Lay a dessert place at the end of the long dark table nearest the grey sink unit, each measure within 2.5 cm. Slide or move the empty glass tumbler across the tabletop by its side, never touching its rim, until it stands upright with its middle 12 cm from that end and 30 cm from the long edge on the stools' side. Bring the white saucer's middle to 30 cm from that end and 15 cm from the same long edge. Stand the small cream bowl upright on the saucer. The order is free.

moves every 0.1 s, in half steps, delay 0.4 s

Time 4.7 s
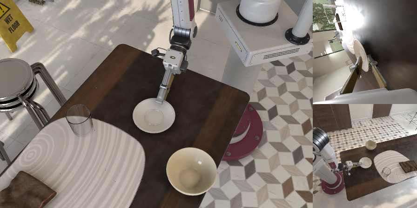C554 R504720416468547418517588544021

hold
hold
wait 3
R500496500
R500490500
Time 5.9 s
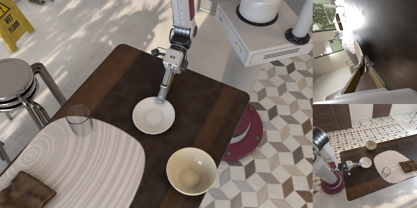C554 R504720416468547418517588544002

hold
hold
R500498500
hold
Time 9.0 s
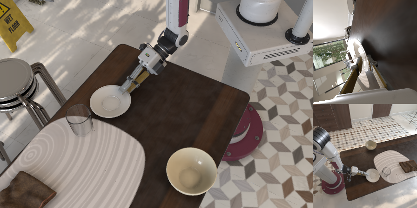C554 R471721427433547443536588530020

R492440500531484526522
R465428478542478534500
R449424466548474537514
R443430458552472538500
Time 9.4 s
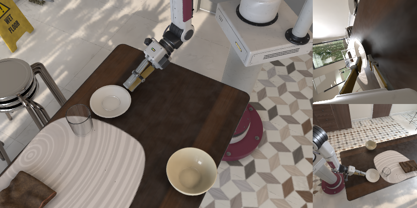C554 R476717432432547443534588533032

R442438454554472536516
R443452450555470535500
R443462447556470531517
R447476442556468528500
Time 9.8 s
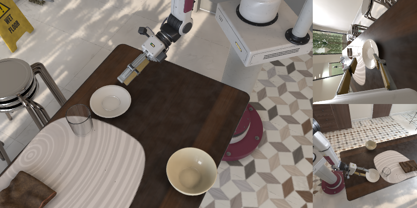C554 R470705428430547446511581557060

R453490439557466524517
R457506438557464521500
R462518435557462518516
R470530433556462517500
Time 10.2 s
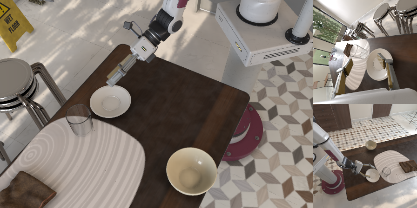C554 R460697420430550450484557580090

R477536434551462512506
R484536447541468509500
R490528461528476505500
R495516479516486504500
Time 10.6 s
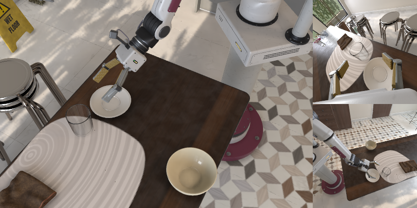C554 R453698409434559454460524588119

hold
hold
hold
hold
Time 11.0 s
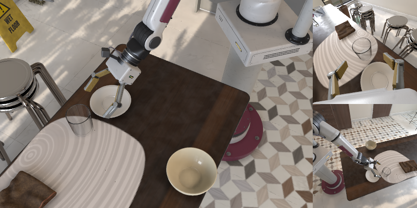C554 R450704400439566457443502582124

R496508496
R488516492
R477532484
R468540476
R459548470
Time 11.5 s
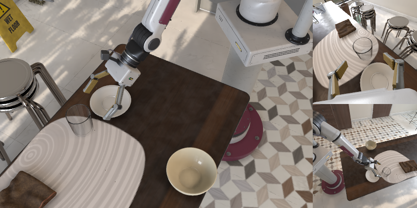C554 R450704399439567457442500582124

R456546467
R454542468
R455536469
R462526473
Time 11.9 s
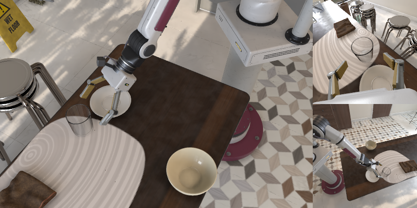C554 R446710396439567457442500582124

R471516478
R484508488500500500500
hold
hold
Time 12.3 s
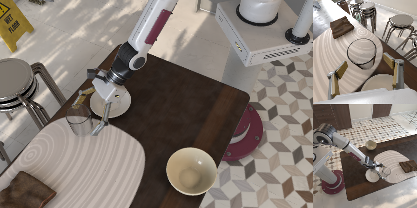C554 R438717391439567457442500582124

R500500500500500500460
R500500500500500500460
R500500500500500500460
hold
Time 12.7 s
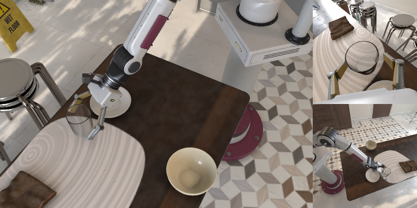C554 R435718389439567457442500582124

R500500500500500500460
R500500500500500500460
R500500500500500500460
R500500500500500500460
R500500500500500500490
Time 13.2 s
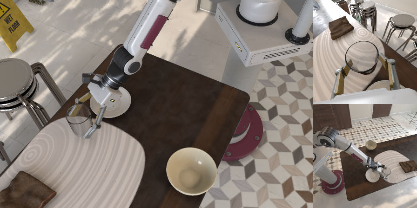C554 R435718389439567457442500582084

R500500500500500500490
R500500500500500500490
hold
hold
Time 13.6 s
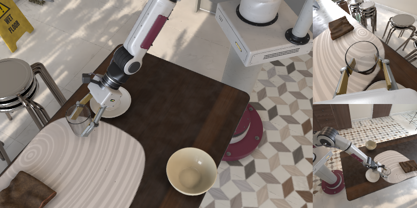C554 R435718389439567457442500582073

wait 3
R505496491
R512494478
R526492458
R536492441
R546496433
R552496433
R556498440500502500500
R572496455500506500500
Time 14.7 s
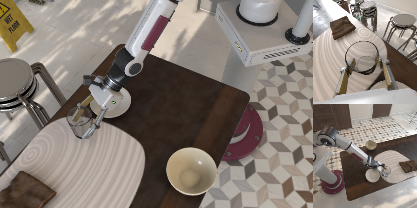C554 R437718385440567457442500582073

R594498476500512500500
R609498501500518500500
R614500525500522500500
R612500544500524500500
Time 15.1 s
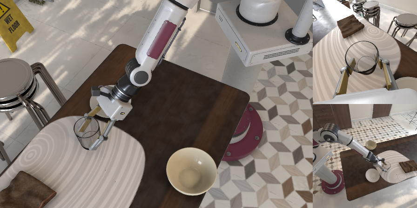C554 R445717374439567457443500582073

R609500556500524500500
R605500563501524499500
R603500569501524499500
R597500575501524499500
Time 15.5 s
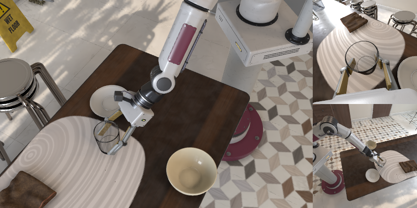C554 R462717372435567463450500587073

R595500580500526500500
R588500588500526500500
R582500594500524500500
R571500600501522499500
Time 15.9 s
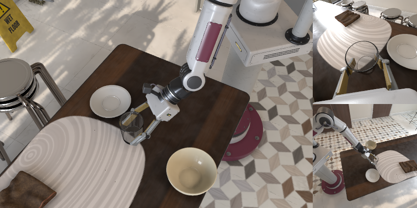C554 R481717382431567472463500593073

R563500605501522499500
R548500613500522500500
R538500618500520500500
R526500618500518500500
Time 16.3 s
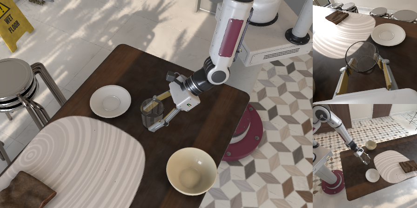C554 R497717397428567482476500597073

R521500615500516500500
R516502597500514500500
R513504580501512499500
R509504552
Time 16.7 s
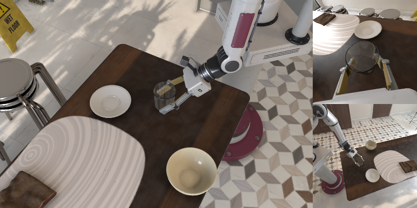C554 R506717415426567491488500599073

R504506528500504500540
R502504510501502501540
R500504503501502501540
R500500500500502500540
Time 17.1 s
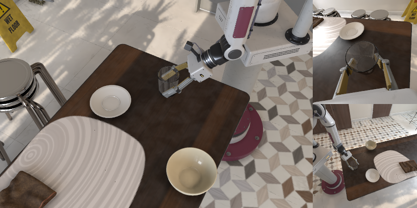C554 R510718433426567497496500600073

R500500500500500500540
R500500500500500500520
hold
hold
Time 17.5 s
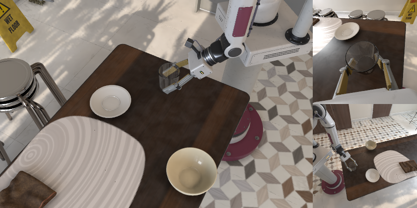C554 R510718437425567499498500600081

R504486498
R511470497
R524444498
R535422497501500501500
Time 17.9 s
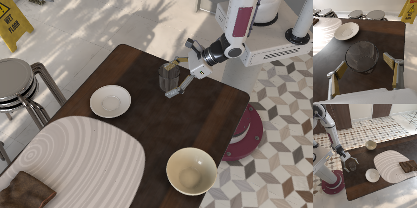C554 R510718437425567499499500600124

R544404497499500501500
R545396490494498500497
R533400479486494500500
R518410460480490501489
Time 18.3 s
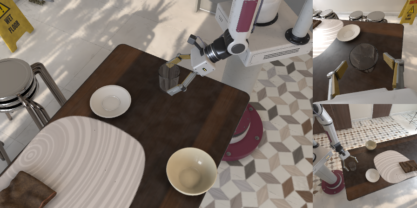C554 R513712436425567499498500600124

R505434425477482501500
R495454391477476498479
R491474363477468495500
R494484349479462494488
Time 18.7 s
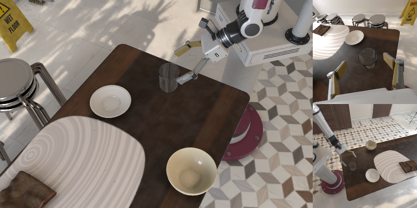C554 R519695434425566494496505600124

R496494343483456492500
R499500340486454492486
R500508342491450492500
R502518346497448492482
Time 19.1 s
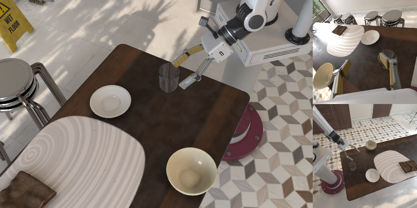C554 R519687415429565474482518597099

R501530361504448493500
R496540378508450494500
R490548400511452497489
R483552421514458500500
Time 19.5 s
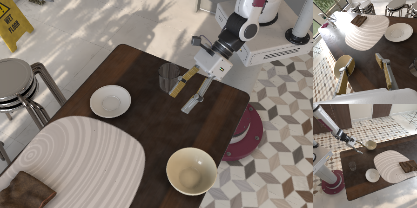C554 R518687388442566452458526587073

R481548447514468502500
R488534469511480502500
R493518488
R497508494
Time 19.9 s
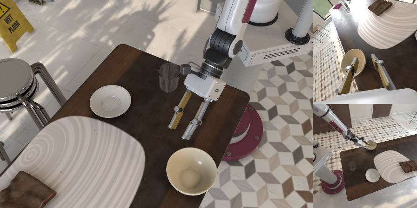C554 R518694367459570441435524573049

R499504499500498500500
hold
hold
hold
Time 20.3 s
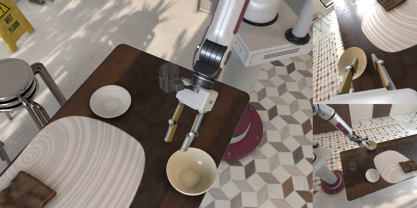C554 R515699362465573441427518566049

R500508497
R498518493
R497532486
R495544482
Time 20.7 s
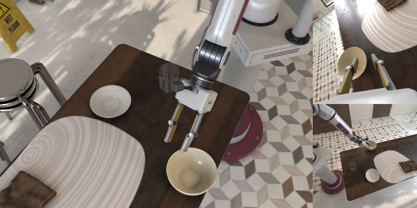C554 R515699361466573441427519565049

R495552479
R494554480
R495544482
R495534487
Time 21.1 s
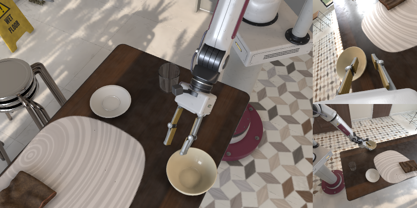C554 R515703360466573441427519566049

hold
hold
R500502500
R500502500500500500460
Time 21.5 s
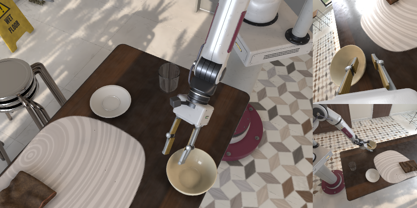C554 R514711357466573441427519565049

R500500500500500500460
R500500500500500500460
hold
R500500500500500500460
R500500500500500500471
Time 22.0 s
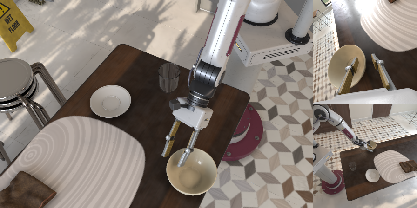C554 R514713356466573441427519565049

hold
hold
R500496500
R500484500
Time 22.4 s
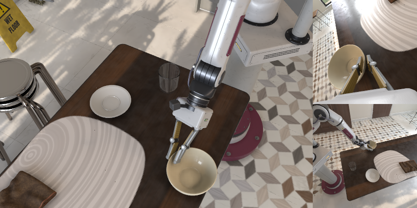C554 R514713356466573441427518565011

R500470500
R501460499
R500460500
R501470499
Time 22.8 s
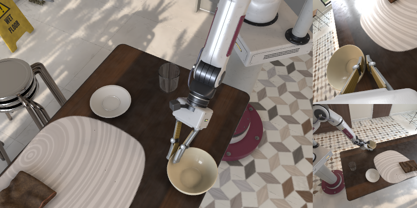C554 R514713356466573441427518566011

hold
hold
hold
R495496509497502497500
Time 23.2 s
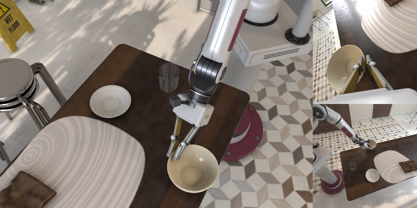C554 R514708356466573441427518565011

R485492522497504497500
R467486544499510499500
R451482561499514499500
R436480580500518500500
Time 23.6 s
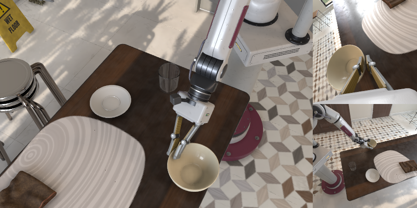C554 R514706356466573441427518566011

R425478594499522499500
R420480603500524500500
R417480606500524500500
R417486606500524500500
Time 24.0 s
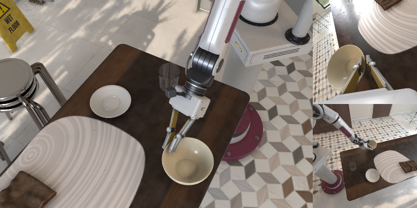C554 R509704362463573443430519569011

R417488606499524499500
R417494606499524499500
R417496606500524500500
R417500606500524500500
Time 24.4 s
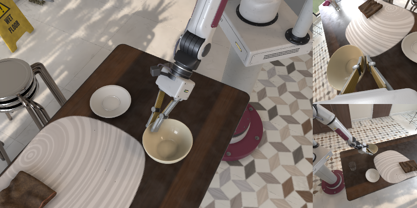C554 R496701379456573448439519577011

R417502606500524500500
R417508606500524500500
R419512605500524500500
R421518602500522500500
